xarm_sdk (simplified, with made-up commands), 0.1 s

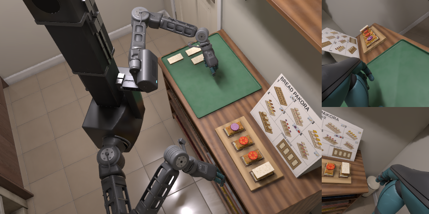R 451 -251 1135, 0 0 -100, 100 0 0, 96, tips 15 -12 123, 21 106 124, 4 106 125, -13 107 122. L 363 468 891, 0 1 -100, -59 81 1, 40, tips 15 -9 116, 15 -85 117, 6 -44 74, -10 -40 66. Base. Camera 541 -691 2404, -23 49 -84, 97 21 -14
right.set_servo_cartesian([451.3, -251.5, 1134.6, 180.0, 0.0, 90.0])
right.set_gripper_position(850)
right.move_thumb(14.9, -12.1, 123.1)
right.move_index(21.1, 105.7, 124.2)
right.move_middle(3.9, 106.3, 125.3)
right.move_ring(-12.5, 106.7, 121.6)
left.set_servo_cartesian([362.8, 468.3, 891.4, 179.6, 0.4, -143.7])
left.set_gripper_position(356)
left.move_thumb(14.8, -9.0, 116.4)
left.move_index(15.2, -84.8, 117.2)
left.move_middle(6.3, -43.5, 74.1)
left.move_ring(-10.0, -40.5, 66.2)
base.move(0.0, 0.0, 0.0)

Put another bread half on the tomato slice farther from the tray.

right.set_servo_cartesian([451.3, -251.5, 1134.4, 180.0, 0.0, 90.0])
left.set_servo_cartesian([334.3, 518.7, 882.5, 179.3, 0.3, -143.7])
left.set_gripper_position(349)
left.move_thumb(14.8, -9.1, 115.9)
left.move_index(15.1, -85.1, 116.8)
left.move_middle(6.3, -43.5, 74.2)
left.move_ring(-10.0, -40.5, 65.8)
